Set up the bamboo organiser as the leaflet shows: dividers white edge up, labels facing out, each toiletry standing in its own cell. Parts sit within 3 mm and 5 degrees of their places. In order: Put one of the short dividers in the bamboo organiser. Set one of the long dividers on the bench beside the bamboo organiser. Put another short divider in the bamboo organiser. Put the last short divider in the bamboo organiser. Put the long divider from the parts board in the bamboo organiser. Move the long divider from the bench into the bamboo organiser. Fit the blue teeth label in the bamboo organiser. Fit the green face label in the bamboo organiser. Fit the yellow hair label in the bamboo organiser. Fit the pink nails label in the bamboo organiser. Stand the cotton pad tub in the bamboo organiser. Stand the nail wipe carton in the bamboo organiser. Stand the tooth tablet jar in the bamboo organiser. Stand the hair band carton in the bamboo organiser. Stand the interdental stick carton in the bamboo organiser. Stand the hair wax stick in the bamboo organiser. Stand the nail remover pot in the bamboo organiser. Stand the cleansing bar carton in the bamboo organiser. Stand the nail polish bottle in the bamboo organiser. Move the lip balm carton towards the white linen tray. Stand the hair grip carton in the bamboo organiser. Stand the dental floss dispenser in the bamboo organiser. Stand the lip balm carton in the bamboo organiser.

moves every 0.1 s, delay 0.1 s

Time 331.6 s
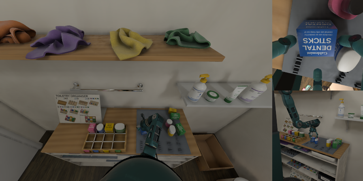C544 R523700332500600500598500479085t500450652i544525652m456525652e516644267 E508544

hold
Rt500508500i490494500m502499500
hold
hold
hold
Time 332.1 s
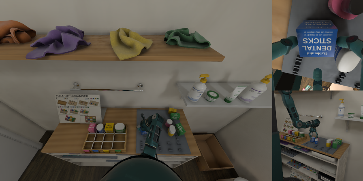C544 R523700332500600500598500479075t500455652i537522653m457525652e516644267 E508544

Rt500503500i495497499
Rt500504500i493496499
Rt500506500i491495499
Ri490494499
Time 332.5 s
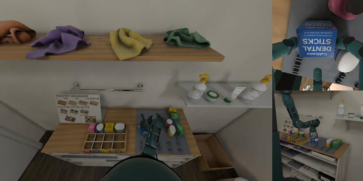C544 R523700332500600500598500479072t500456653i535520653m458524652e516644267 E508544

Rt500507499i490494498
Rt500508498
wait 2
R500496500
R499491500
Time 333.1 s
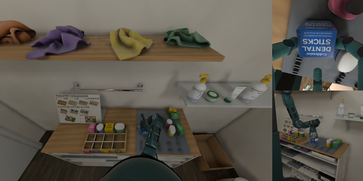C544 R523700332500600500598500479071t500457653i534520653m458524652e516644267 E508544

R495483498
R487476495500501500500
R470477488500503500500
R452481481499504500500
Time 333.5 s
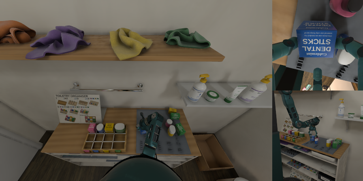C544 R520693331500600500598500479071t500457653i534520653m458524652e514644266 E508544

R443486477499505500500
R440489478499506500500
R439491480499506501500
R439493483499506501500
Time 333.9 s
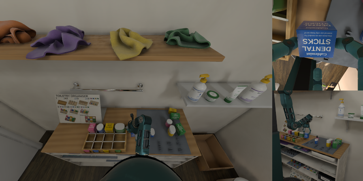C544 R497686323501600499596499471071t500457653i534520653m458524652e507648255 E508544

R439494486500506501500
R438495489500506501500
R436496492500506501500
R435497496500506501500
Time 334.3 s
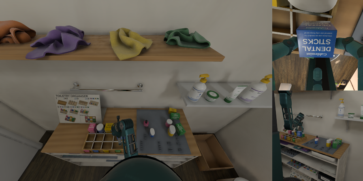C544 R470684316501600498593499463071t500457653i534520653m458524652e502648251 E508544

R435498499501506501500
R436498502501506501500
R439501504501506501500
R444504505501505501500
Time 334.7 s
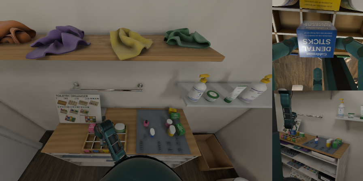C544 R442682315500600499589499454071t500457653i534520653m458524652e493647257 E508544

R463509504501503500500
R484513503
R496509502
R500503501501500501500
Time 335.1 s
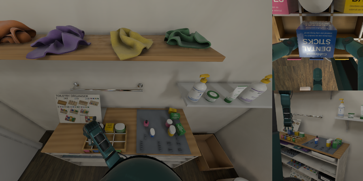C544 R426685316501600499587499450071t500457653i534520653m458524652e485644261 E508544

hold
hold
hold
R501504501500499500500
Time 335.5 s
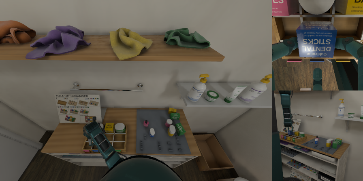C544 R425687316500600500587500450071t500457653i534520653m458524652e485644261 E508544

R502510501500498500500
R501519500
R500524500
R500522500
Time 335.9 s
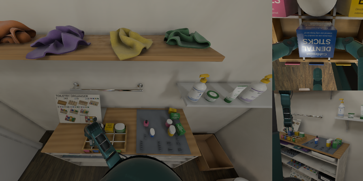C544 R425692317500600500587500451071t500457653i534520653m458524652e486644261 E508544

R500516500501500500500
R500509500
R500504500
hold
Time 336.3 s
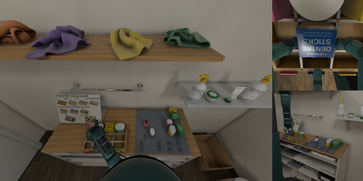C544 R425699317500600501587500451071t500457653i534520653m458524652e486645260 E508544

hold
hold
Rt500501500i500500499
hold
Ri499500500
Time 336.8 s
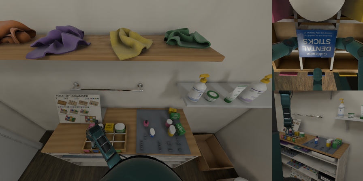C544 R425699317500600501587500451071t500457653i534520653m458524652e486645260 E508544

Rt500501500
Ri497499500
hold
Rt500496500i503502500
Rt500495500
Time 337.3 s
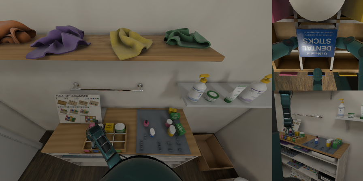C544 R425699317500600501587500451073t500456653i536521653m458524652e486645260 E508544

hold
Rt500496500i503501500
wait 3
Rt500500499i501501499
hold
hold
Ri502501500
